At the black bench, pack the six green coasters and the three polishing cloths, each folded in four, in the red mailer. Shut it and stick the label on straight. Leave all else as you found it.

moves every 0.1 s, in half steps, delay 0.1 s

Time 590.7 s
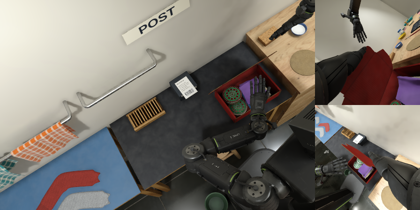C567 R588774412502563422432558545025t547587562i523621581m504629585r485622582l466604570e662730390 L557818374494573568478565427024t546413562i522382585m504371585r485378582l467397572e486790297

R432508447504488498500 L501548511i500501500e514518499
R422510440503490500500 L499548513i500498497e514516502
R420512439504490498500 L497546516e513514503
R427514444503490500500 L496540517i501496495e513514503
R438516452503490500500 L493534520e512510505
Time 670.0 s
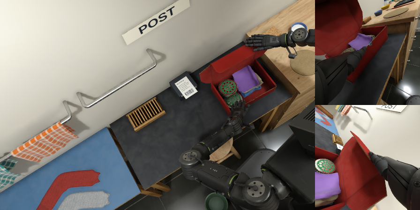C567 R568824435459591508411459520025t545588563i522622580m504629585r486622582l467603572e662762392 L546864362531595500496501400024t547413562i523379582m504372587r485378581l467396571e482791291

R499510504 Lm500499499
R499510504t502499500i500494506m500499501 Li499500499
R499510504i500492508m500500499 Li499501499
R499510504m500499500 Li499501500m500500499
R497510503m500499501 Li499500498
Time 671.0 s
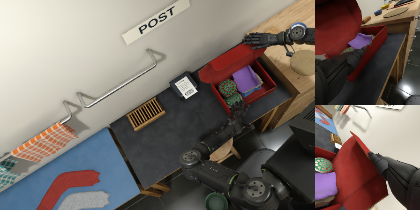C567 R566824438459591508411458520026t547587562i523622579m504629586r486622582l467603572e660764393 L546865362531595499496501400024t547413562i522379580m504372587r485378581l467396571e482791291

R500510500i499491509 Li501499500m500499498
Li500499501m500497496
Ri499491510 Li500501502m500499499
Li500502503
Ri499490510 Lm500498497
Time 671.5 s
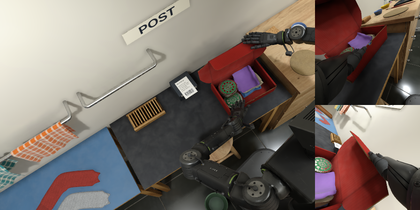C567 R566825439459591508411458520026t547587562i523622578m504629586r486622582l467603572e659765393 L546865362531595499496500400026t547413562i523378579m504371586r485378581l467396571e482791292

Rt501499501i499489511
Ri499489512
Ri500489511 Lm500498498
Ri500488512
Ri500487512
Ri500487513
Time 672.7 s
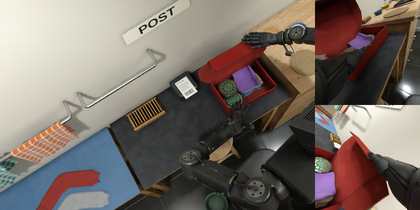C567 R565825439459591508412458520026t547587563i522622579m504629586r486622582l467603572e659765393 L546864362531595499496500400025t547413562i523379581m504370585r485378581l467396571e482790292

hold
Ri500485514
Rt501499500i500483515
hold
Ri500483515
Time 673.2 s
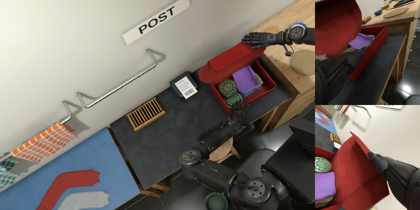C567 R565825439458591509412457520026t547587562i522622579m503629585r486622582l467603572e659766393 L546864362531595499496500400025t547413562i523379581m504371585r485378581l467396571e482790292

Rt500500501i500483516
Rt499501501
Rt500500501i500482516m501499501
Rt500499500
Rt500500499i500481517
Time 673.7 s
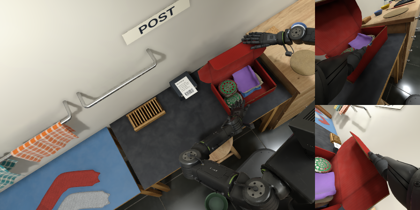C567 R565825439458590509412457520026t547587563i522622579m503629585r486622582l467603572e659766393 L546864362531595499496500400025t547413562i523379581m504371585r485378581l467396571e482790292

Ri500481517 L498494499
Ri500480517 L497482497
R504516495499498492500 L494468498e486474504
Rt500500501 L494454495
R504516495498498490500i500479518 L491444495
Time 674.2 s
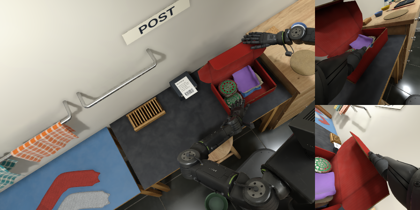C567 R565825439458591509412458520026t547587562i522622579m504629585r486622582l467603572e659766393 L545860362531595499495500400025t547413562i523379581m504371585r485378581l467396571e481788292

Ri501478518 L490440494
R504518495499500489500 L487440494498498496500
L480446493495494488500
R505518494i501477519 L471450494490490481500
Ri501476519m501499501 L463452494488488477500
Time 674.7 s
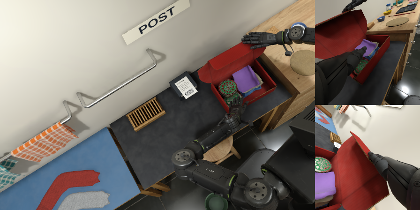C567 R565825439460591509411459520026t547587563i522622579m504629585r486622582l467603572e659765393 L543849361533594499497500400025t547413562i523379581m504371585r485378581l467396571e476780290

L453450496488486477500e469438481
L446450495490486475500e469432478
R507520495498496490500i501475519m500499502 L439450497490486475500e473424485
L435454499488486474500
L431454501487486475500e482414493
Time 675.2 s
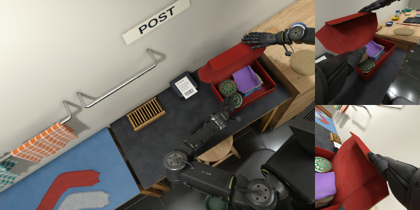C567 R565825439460591508411459520026t547587563i522622580m504629585r486622582l467603572e659765393 L532837360551586495507490401025t547413562i523379581m504371585r485378581l467396571e469768286

Ri502475519m501500500 L429456505488486477500e485430484
L426458510488484477500e486466470
R507520495499498489500i502474519 L427460511490484475500e487504454
L430462514488486474500e489528451
Rm500499501 L433468513488486474500e495536464
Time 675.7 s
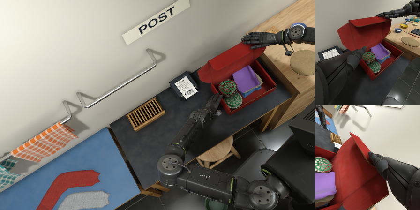C567 R565825439460591508411459520026t547587563i522621580m504630584r486622582l467603572e659765393 L517828362566575495516480403025t547413562i523379581m504371585r485378581l467396571e466756281

L437472517488486474500e498532475
R505522497i501474519m500498502 L442478521490486475500e502530489
Rm500498502 L447482525490486475500e504526501
Rm500498502 L454488529490486475500
Rm500498502 L460494537490486475500
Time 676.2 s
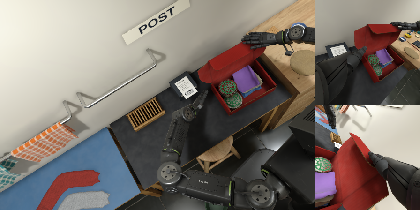C567 R565825439460591508411459520025t547587563i522621580m504629586r486622582l467603572e659765394 L504822366579561497520468407025t547413562i523379581m504371585r485378581l467396571e465763276

L466500545490486475500
Ri502475519 L470502553490486475500
L472502560488486477500
L474504567488484477500
L477502570490484478500
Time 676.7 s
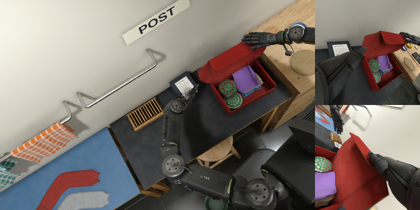C567 R565825439460591508411459520025t547587563i522621580m504628586r486622582l467603572e659765394 L497821377590545500522456413025t547413562i523379581m504371585r485378581l467396571e469769284

L484502568490484478500
L492502562491486479500
L501504554492488482500
L515502547
L524500539
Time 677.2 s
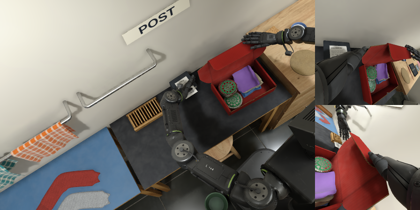C567 R565825439460591508411459520025t547587563i523621580m504628586r486622582l467603572e659765393 L495821391595530507523446419025t547413562i523379581m504371585r485378581l467396571e478774298

L525500532
L520500523
L512500513
hold
Rm500499502
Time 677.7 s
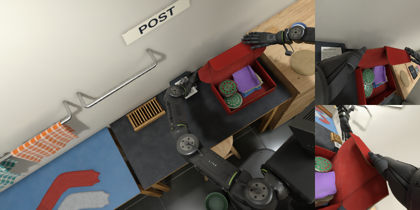C567 R565825439460591508411459520025t547587563i523621580m504628586r486622582l467603572e659765393 L499821396595529508523446419025t547413562i523379581m504371585r485378581l467396571e483775305

hold
hold
Rm500499501 L501500498
L504500498
L507500495
Rm501498503 L509500492498498499500
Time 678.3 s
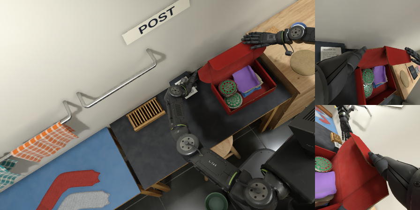C567 R565825439460591508411459520026t547587563i523621580m504630585r486622582l467603572e659765393 L499821397595530508523446419025t547413562i523379581m504371585r485378581l467396571e482775305

L511498491498496499500
Rm500498502 L509498489500494500500
Rm500497503 L510496488
Ri501475519m500496504 L509496487500496500500
L510496488500496500500
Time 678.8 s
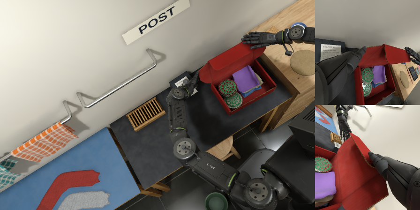C567 R565824439460591508411459520026t547587563i523621581m504630584r486622582l467603572e659765393 L501821395595530510526446420025t547413562i523379581m504371585r485378581l467396571e479775301

L509496489500494500500
Rm501496504 L512496492i499501502
Rm501497503 L512496492501496498500
Rm501496504 L514496491500496497500i500502502
Rm501497502 L514496491498496499500
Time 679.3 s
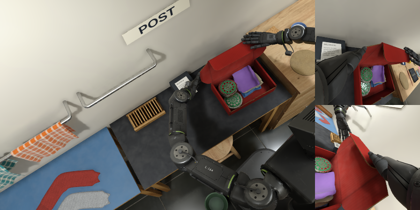C567 R565824439460591508411459520025t547587563i523620582m503629585r486622582l467603572e659765393 L503820393595529514529446421026t547413562i522377579m504371585r485378581l467396571e476774296

Rm501496503 L515496492500496500500i501503503
Rm501497502 L518498492500496500500
Ri501477517m501496503 L518498494i500502502
Rm501497501 L518498494500496500500i501501500
L518498494
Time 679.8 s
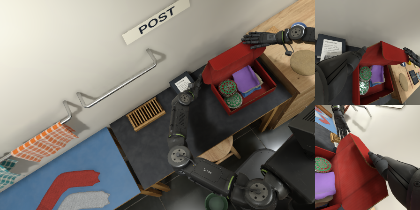C567 R565824439460591509411459520025t547587563i523620582m503629586r486622582l467603572e659765393 L506819391594529518532446422024t547413562i522381583m504371585r485378581l467396571e474773293

Rm501499499 L518498494500496500500i501500499
Rm501500498 L517496496i501500499
Rm501502497 L517496496500498497500i501500498
Rm500501500 L517498496498498499500i501500498
Ri500476519m499502500 L518498497500496500500i501499497
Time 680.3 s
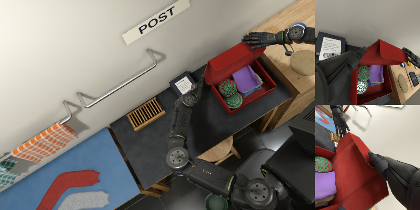C567 R565825439460591508411459520025t547587563i523621581m505628584r486622582l467603572e659765393 L509819390593529521534446423024t547413562i522381583m504371585r485378581l467396571e473772291

L518500497500496500500i501498496
Ri501475519m500499501 L518500497i501498495
Ri501475519 L517502496500498500500i502497494
L515502497500496500500i501498494
Ri501474519m500501500 L515502497i501502500m500501501r500501501
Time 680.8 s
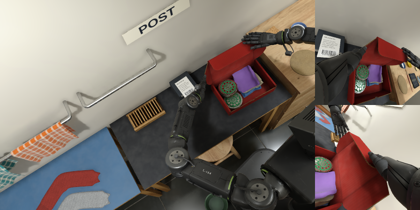C567 R565825439460591508411459520026t547587563i522622580m504629585r486622582l467603572e659765393 L512819390592529524537446424027t547413562i523377577m504370584r485377581l467396571e472770290

Ri501474519 L517502499498496499500i500501502
Rm500499501 L517502499498496499500i499502505m499502503
Rm500499501 L520502499498496499500m499502503
Rm500499501 L518500500501496498500i499503505r500501502
Rm500499501 L518500500501496498500i498503504m499501501
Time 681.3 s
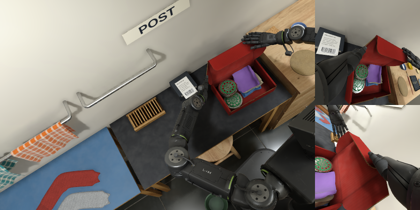C567 R565825439460591508411459520026t547587563i522621581m504630585r486622582l467603572e659765393 L515819389591529528540446426026t547413562i523377578m504370585r485378582l467396571e471768291

L518500500500496500500i499502503m499502501r500501501
Ri502474519 L518500500498496499500i499503504m499501501r500499499
Rm500499501 L519498503498496499500m499503502
L519500503498496499500m500503503r500500499
Rm500499502 L519500503500496500500i499503504r500500499
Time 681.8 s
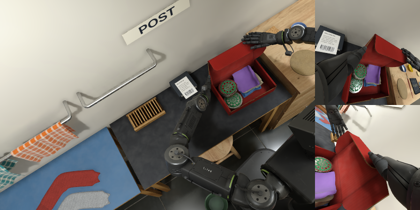C567 R565825439460591508411459520025t547587563i522621581m504629585r486622582l467603572e659765393 L518819390590529532543446428025t547413562i523378580m503371585r485377581l467396571e471765292

L519500503500496500500i499503504m500503503r500501500
L517500504498496499500i499502503m500503503
Rm500498502 L517498504498496499500i499503504m500503503r500500501
L516500503m500502503
L513500503500498500500i499503503
